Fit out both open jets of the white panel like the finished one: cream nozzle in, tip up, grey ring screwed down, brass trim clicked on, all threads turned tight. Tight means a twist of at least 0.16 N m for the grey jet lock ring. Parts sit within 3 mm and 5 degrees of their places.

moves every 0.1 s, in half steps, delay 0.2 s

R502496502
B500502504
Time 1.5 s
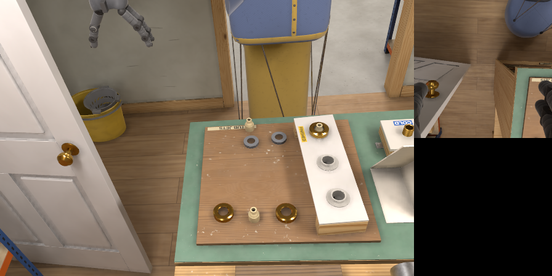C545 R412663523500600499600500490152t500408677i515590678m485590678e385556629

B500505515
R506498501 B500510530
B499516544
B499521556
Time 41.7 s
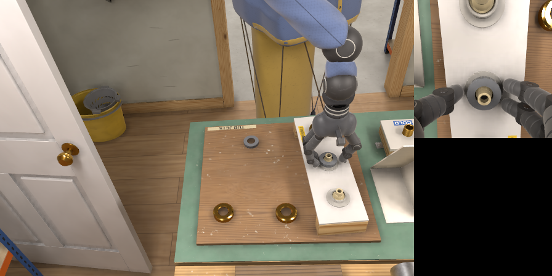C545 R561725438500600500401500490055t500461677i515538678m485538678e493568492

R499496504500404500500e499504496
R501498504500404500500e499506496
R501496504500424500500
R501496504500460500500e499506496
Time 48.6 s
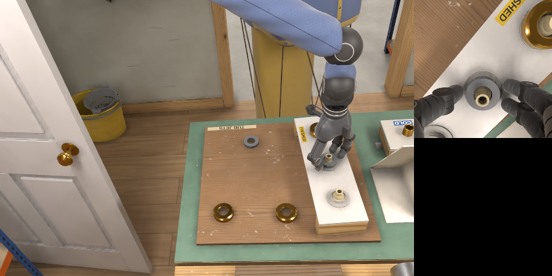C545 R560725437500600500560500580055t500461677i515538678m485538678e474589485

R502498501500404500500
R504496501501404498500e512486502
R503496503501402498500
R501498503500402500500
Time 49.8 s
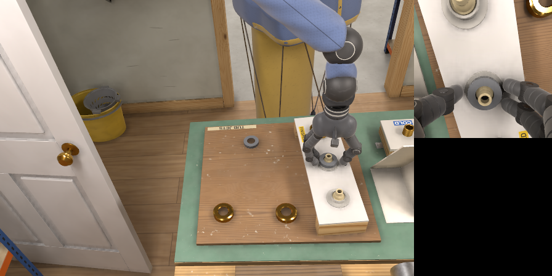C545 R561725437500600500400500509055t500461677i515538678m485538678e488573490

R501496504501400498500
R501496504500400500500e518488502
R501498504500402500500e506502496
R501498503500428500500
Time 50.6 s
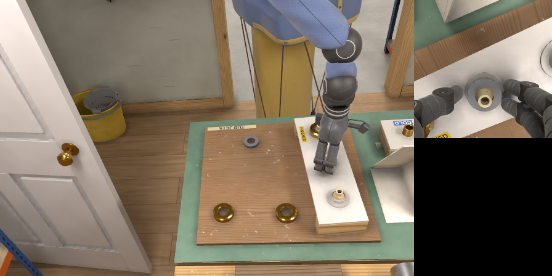C545 R561726438500600500453500412055t500461677i515538678m485538678e494567492

hold
hold
R502496501t500506500i500495500m500494500e484518492
R500494500e478524490
Rt500506500i500495500m500494500
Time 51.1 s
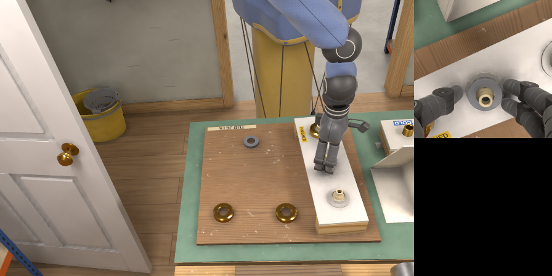C545 R561725438500600500453500412055t500461677i515538678m485538678e493568492

R501496503500506500500t500506500i500495500m500494500e488516492
R503498503500536500500t500501499i500495500m500494499e475530487
R501498503500568500500i500495500m500499499
R500498500499586502500t500505498i500498499m500495498e470538483
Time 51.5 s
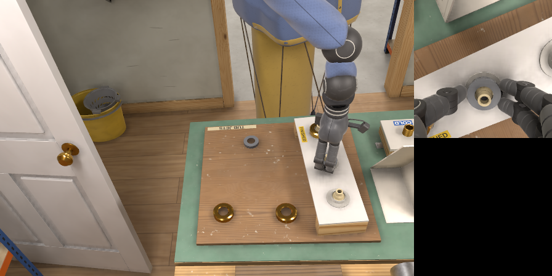C545 R561725438500600500449500414043t500467677i515532678m485533679e488572490

R502498501499594502500t500512497i500495498m500492498e464548481
R501498503499598502500t500517496i500492497m500488497
R501496503497600501500i500490498m500487497e474536489
R501496503497600501500
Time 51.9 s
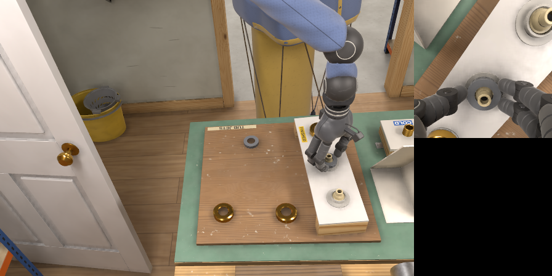C545 R561725437500600500407500462042t500468676i515530677m485532678e482579488

R499496502500600500500t500514496
R499496502500600500500e480532489
R499498502500600500500
R501498503500600500500
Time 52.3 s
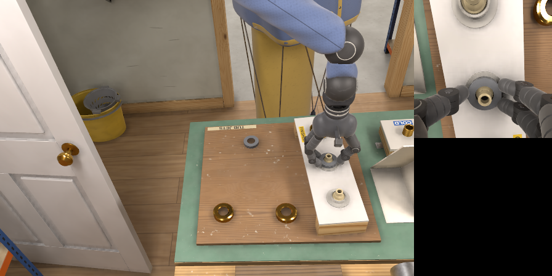C545 R560725437500600500406500535041t500468676i515531678m485532678e477585486

R501496504499600502500e484530490
R501496504499600502500
R499498504499600502500
R501496504500598500500e487528494
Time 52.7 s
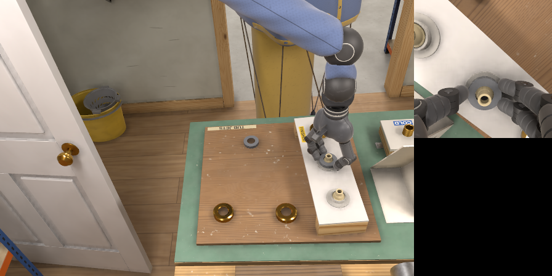C545 R560725437500600500464500593041t500468676i515531678m485532678e474590485

R501496504500596500500
R501498504500596500500e487528494
R503496505499596502500
R503498505499596502500e490526492
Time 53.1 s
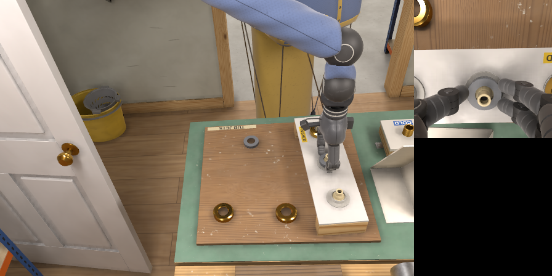C545 R559725437500600500526500597041t500468676i515530678m485532678e471595484

R503496505499596502500
R501496504500596500500
R503498505498596499500e489528494
R503498505498594499500
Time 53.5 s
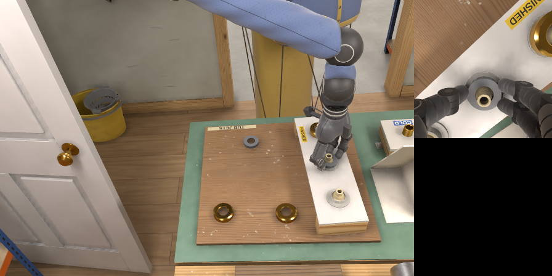C545 R559725437500600500583500556041t500468676i515530678m485532678e469599483

R503496503500592500500
R503496503500572500500e509494499
R503496503500552500500e516474503
R503496503500542500500
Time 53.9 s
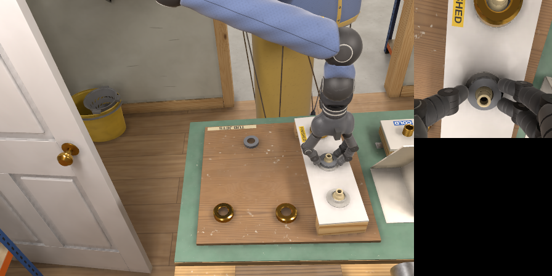C545 R560725438500600500599500486041t500468676i515530678m485532678e468600483

R501496503500540500500
R501498503500538500500
R501498503500538500500
R503496503499540502500e510486501
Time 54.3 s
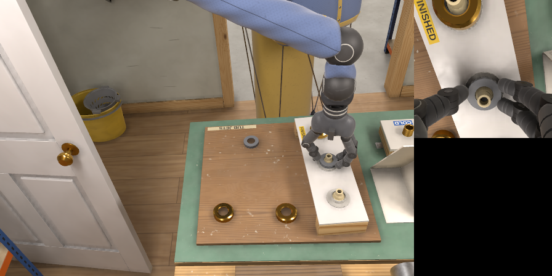C545 R560725438500600500592500460041t500468676i515530678m485532678e469598484

R503498503499540502500e514478503
R503498503500538500500
R501498503500540500500
R499498502500540500500
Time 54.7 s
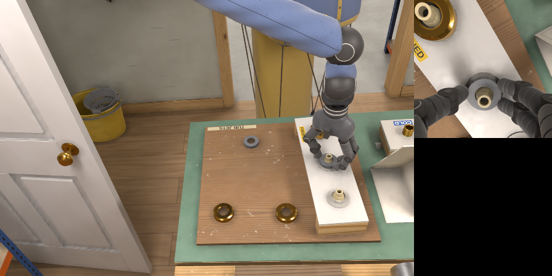C545 R560725438500600500576500435040t500468676i515529678m485532678e471595484

R499498502500538500500
R499498502500530500500
R499498502499520502500
R501496503500500500500
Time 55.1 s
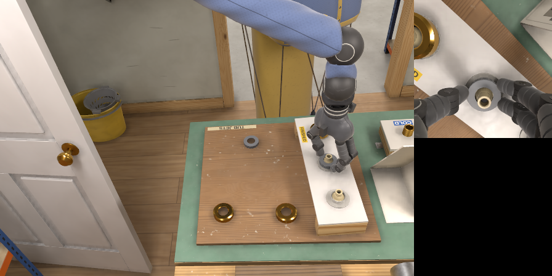C545 R560725438500600501556500417040t500468676i515529678m485532678e470597484

hold
hold
hold
hold
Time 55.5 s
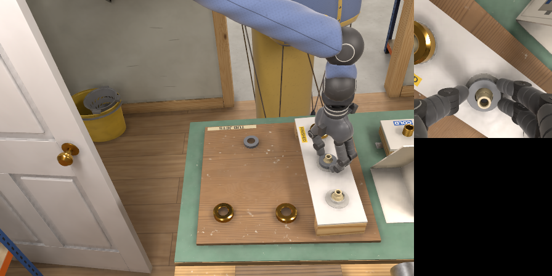C545 R560725438500600501554501416040t500468676i515528678m485532678e470596484

Rt500512497i500493497m500488497
Rt500506499i500497499m500495499
Rt500499500i500501500m500501500
Rt500498500i500502500m500502500
R501496503t500497500i500503500m500503500
Rt500497500i500504500m500503500
Rt500493500i500509500m500506500
Rm500504500
Rt500496500
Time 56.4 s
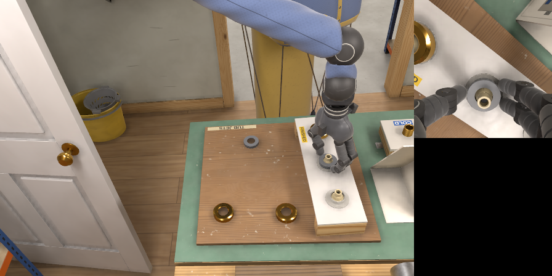C545 R560725438500600501554500416051t500463677i515534678m485537678e470596484

hold
R501496504
hold
hold
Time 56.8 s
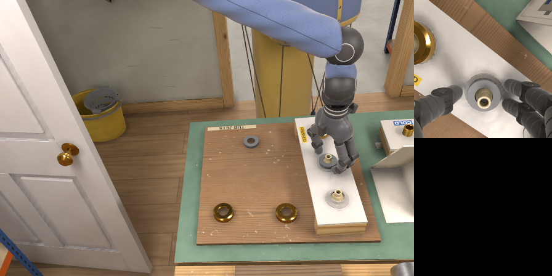C545 R560725438500600501554500416058t500459677i515539678m485540678e470596484

hold
R499484502500486500500
R499470504500472500500
R492454510500458500500
R483444518500446500500
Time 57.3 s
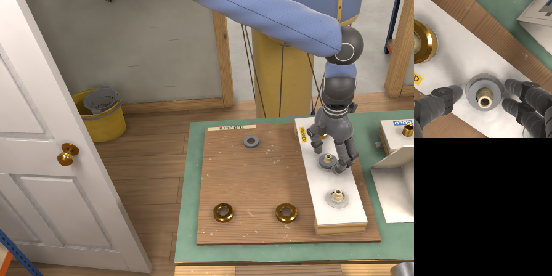C545 R560722438500600501562500422058t500459677i515540678m485540678e470594485

R467446529500442500500e462480531
R452458541500442500500
R442478548500440500500
R438492551500440500500
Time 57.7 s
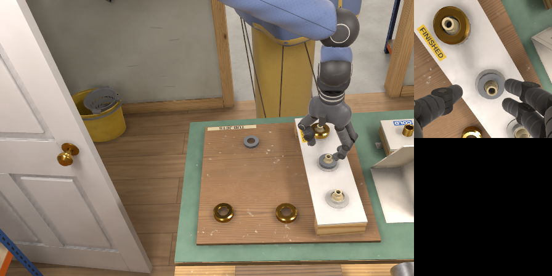C545 R554713442500600500586500449058t500459677i515540678m485540678e462589492

R436500552501440503500
R438504553501440503500e435522537
R440510552500440500500
R438516551500442500500
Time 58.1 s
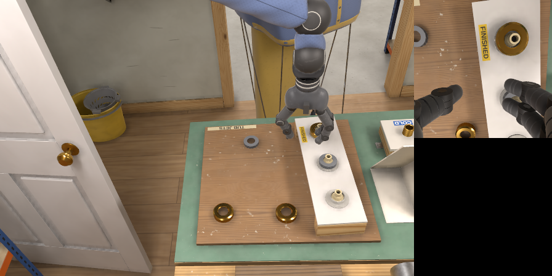C545 R539712454500600500600500497058t500459677i515540678m485540678e447590502

R439520549502442501500e447506543
R441526550501440503500e452504543
R443528548499440502500
R443532548500440500500
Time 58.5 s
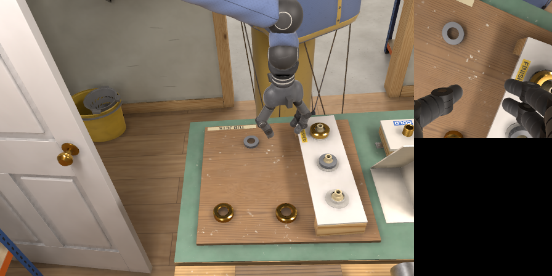C545 R525717464501600500591500541058t500459677i515540678m485540678e434594511

R445532543500440500500e452524543
R450530540502442501500e462516538
R461522535499442502500
R469518530499442502500e469522528
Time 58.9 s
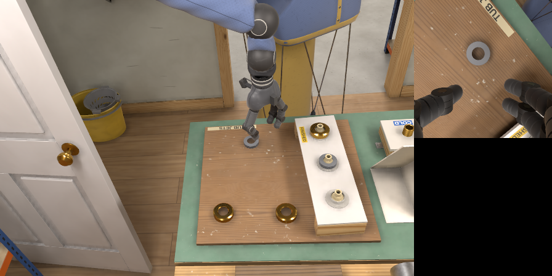C545 R514724472501600500569499573058t500459677i515540678m485540678e423600520

R475514523499452502500e486494523
R484508516500466500500e494490517
R492502510502482501500e490504509
Re493512502
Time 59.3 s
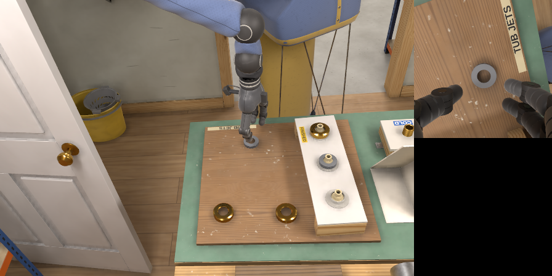C545 R508728478500600500537500593058t500459677i515540678m485540678e419601526

hold
hold
R499514502
R497530501
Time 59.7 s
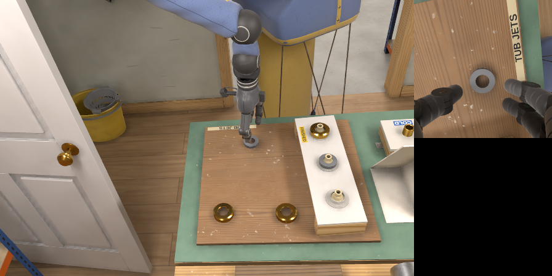C545 R507729478500600501532499595058t500459677i515540678m485540678e419601526

R497538501
R497538501497500501500
R499532502
R501524503
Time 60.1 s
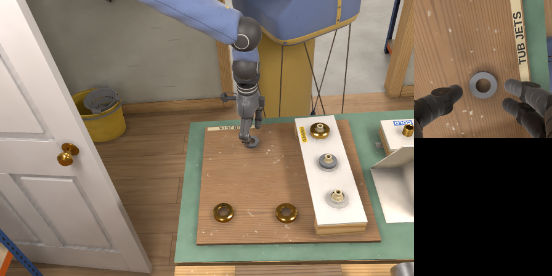C545 R506737478500600500532500595058t500459677i515540678m485540678e420604523

R501516503
R501510503
R501504503
hold
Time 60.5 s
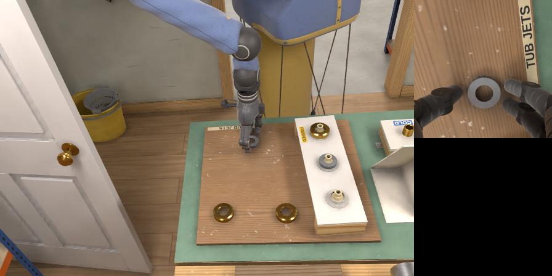C545 R506741478500600500532500595058t500459677i515540678m485540678e421606521

hold
Rt500505500i500496500m500495500
hold
Rt500505500i500495500
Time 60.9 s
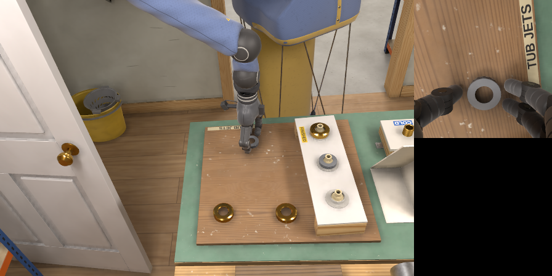C545 R506741478500600500532500595057t500460677i515539678m485540678e420606521

Rt500505500i500496500m500495500
Rt500505500i500496500m500495500
Rt500505500i500496500m500495500
Rt500505500i500496500m500495500
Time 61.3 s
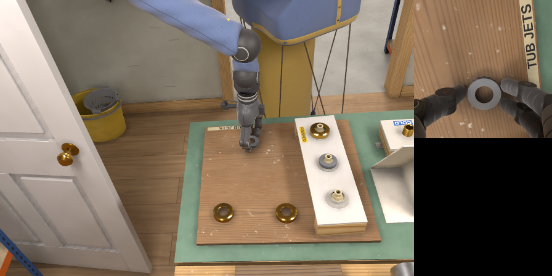C545 R506741478500600500532500595046t500466677i515534678m485535678e420606521

Rt500501500i500500501m500495500
Rt500503499i500499500m500498500
Rt500506498i500497499m500497499
hold
Ri500496499m500496499
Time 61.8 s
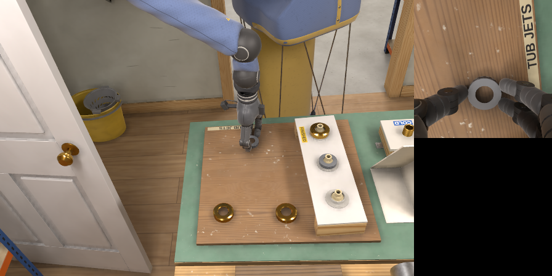C545 R506741478500600500532500595042t500468676i515532678m485534678e420606521

hold
Rt500505499
hold
R501488503500494500500
R501470503500482500500
R504444499498466499500
R508420494498452499500
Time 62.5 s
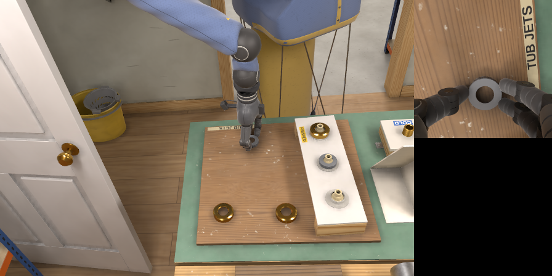C545 R506738478500600500523500597042t500468676i515532678m485534678e420605522

R519412481500444500500
R535418459501440503500
R550438441501440503500
R559458427500440500500
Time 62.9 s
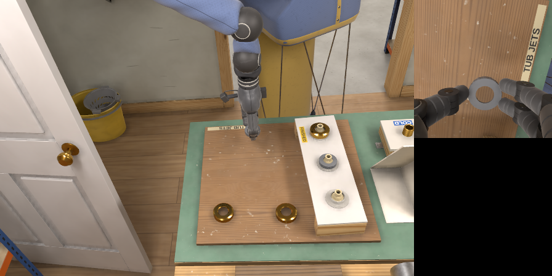C545 R510722473500600499487501599042t500468676i515532678m485534678e425593524

R561472421501442498500
R561476419501442498500
R563480420499440497500
R565482421499440497500
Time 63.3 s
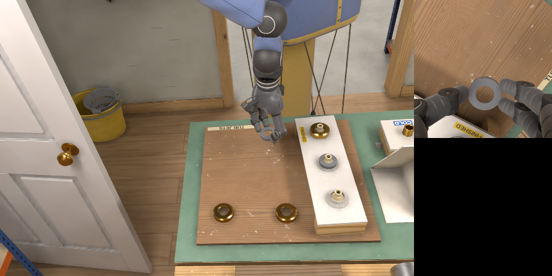C545 R523715456500600501446499584042t500468676i515532678m485534678e444579513

R564486423499442497500
R564488418498442499500e582488450
R564494418496442499500e571510446
R564498418499440497500e562528443
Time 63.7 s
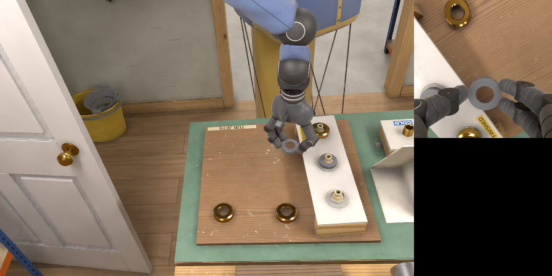C545 R539713436500600501412499547042t500468676i515532678m485534678e464573502

R561500419499440497500e558542441
R563500420498442499500e569532447
R559500427498442499500e569528452
R553498436498440499500e560526459
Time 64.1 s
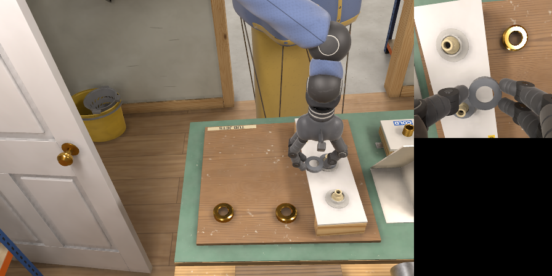C545 R552713418500600501400500505042t500468676i515532678m485534678e479578490

R540500450499448497500e550518471
R529498465499460497500e537514479
R515496480496474499500e518516485
Re505514491
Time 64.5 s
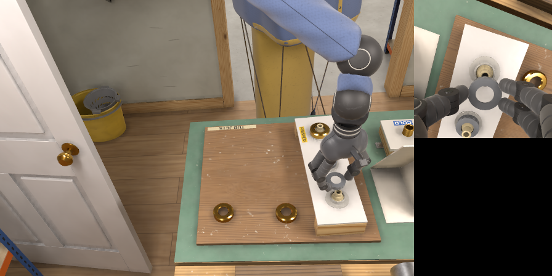C545 R560714408500600501405501470042t500468676i515532678m485534678e491581484

R501498503
hold
hold
R501500498
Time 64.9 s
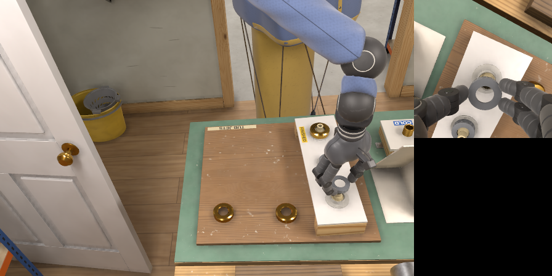C545 R561714407501600500405501467042t500468676i515532678m485534678e491582483

R499504496
R497510495
R499516497499500502500
R500524500
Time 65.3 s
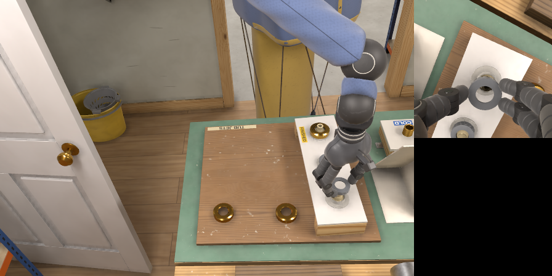C545 R561715406501600500405501468042t500468676i515532678m485534678e492583482

R501526503
R499524504
R499518504
R501512504
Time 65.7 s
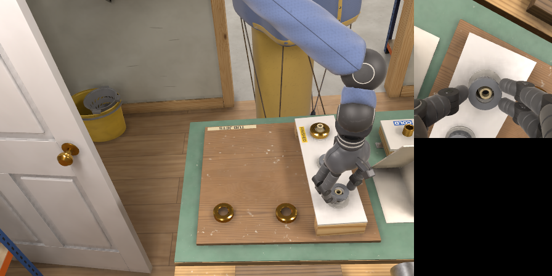C545 R560721406500600500405500468042t500468676i515532678m485534678e493585481

R501508503
R501504503
R501502503e499516491
hold
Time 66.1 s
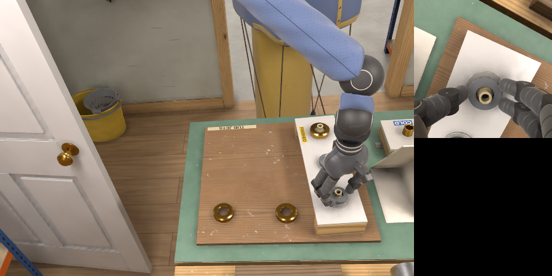C545 R560724406500600500405500468042t500469676i515532678m485534678e493587480

R501500503
hold
hold
R501500503500542500500
R502500501500586500500
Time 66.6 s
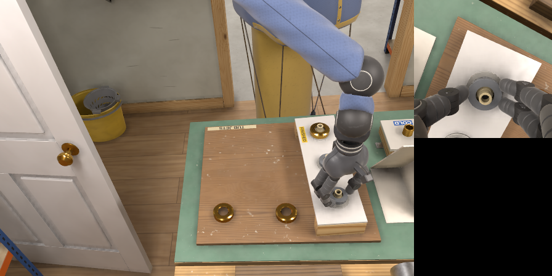C545 R560724406500600500405500468042t500469676i515532678m485534678e492587480

R502500501500604500500e480544485
R502498501500606500500
R499500502500604500500
R501498503499602502500e485540489
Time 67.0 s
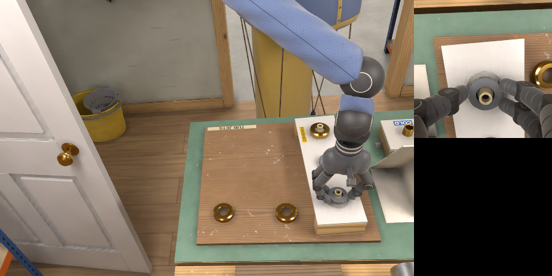C545 R560724405500600500406500535042t500469676i515532678m485534678e488594478

R501500503499602502500
R501500503500600500500i500494499
R501498504500600500500e486536491
R501500504500602500500
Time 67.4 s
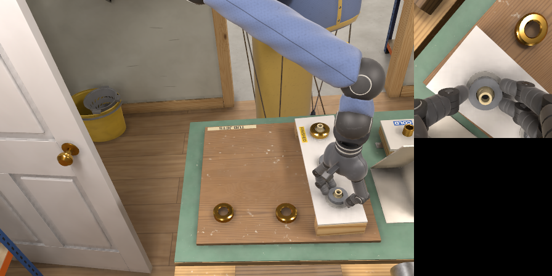C545 R559724405500600500455500589042t500469676i515532678m485534678e484600477

R501498504499602502500e488536492
R501498504499600502500
R501500503500600500500
R503498505498602499500e490532492
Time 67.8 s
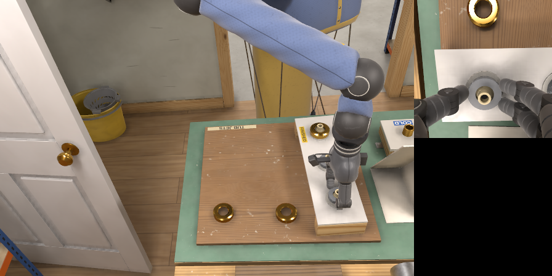C545 R559724405500600500536500593042t500468676i515532678m485533678e481606476

R503498505498600499500
R503498503500598500500e494530492
R503498503500598500500
R503500503500598500500
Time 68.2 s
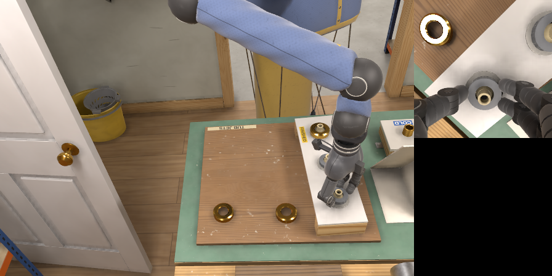C545 R559724406500600500589500545042t500468676i515531678m485533678e478611475

R503498505500596500500
R503498505500596500500e505504497
R503498503500596500500
R503498503499596502500e508504496
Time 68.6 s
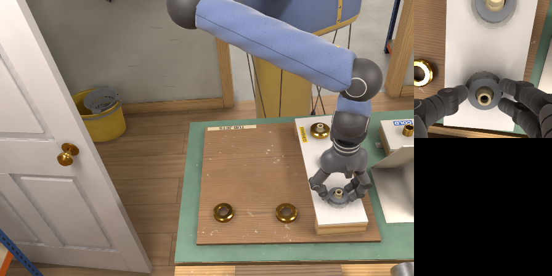C545 R559725406500600500599500484042t500468676i515531678m485533678e478612475

R503500503499596502500
R503498503500596500500e505502497
R501498503498596499500
R503498503498594499500e503504497
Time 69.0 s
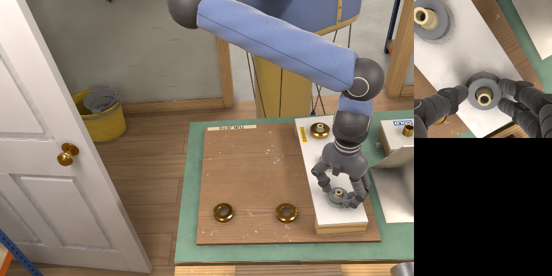C545 R559725406500600500564500424042t500468677i515531678m485533678e478612475

R503500503500594500500
R503498503500580500500e508502496
R501498503500544500500
R501498503500514500500
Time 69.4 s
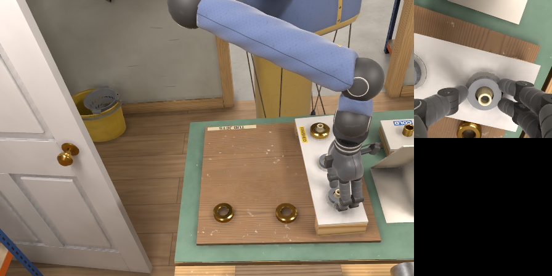C545 R560725406500600500500500400042t500468677i515531678m485533678e478612474

hold
hold
R501498503500498500500t500503500i500498500m500498500
R499498502500494500500t500501500i500499500m500499500e509492499
R499498502500486500500t500499500i500501500m500501500e514474503
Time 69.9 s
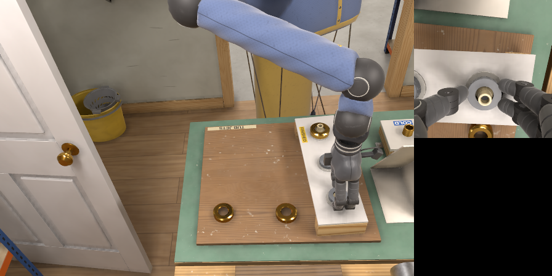C545 R560725406500600500497500400042t500468677i515531678m485533678e478612475

R501496504500472500500t500498500i500503500m500503500e518466504
R501496504500442500500t500497500i500504500m500504500
R499496504500414500500t500495500i500505500m500505500
R499496504500402500500m500502500
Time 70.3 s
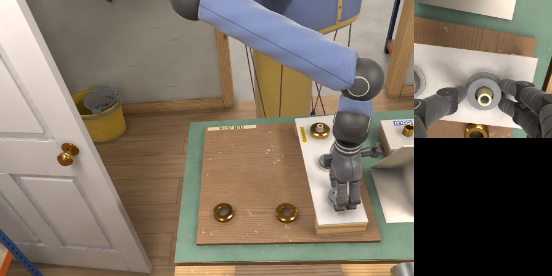C545 R560725406500600500521500402047t500465677i515534678m485535678e481605476

R499494502500402500500m500501500
R499494502500402500500
R499494502500400500500e514484503
R499496502501400498500
